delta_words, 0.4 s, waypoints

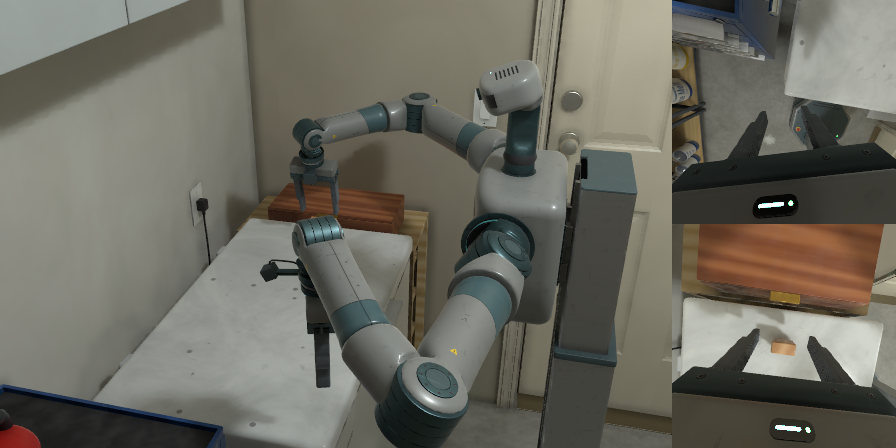R -67 915 1905, 8 97 25, 96 0 -29, 90. L -40 811 1034, 0 100 0, -4 0 100, 63. Base. Camera 1854, -1 45 89, 100 2 0

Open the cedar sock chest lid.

R right 9 down 39 away 60 tipaway 18 ccw 1 tipright 5 L left 1 B500500500
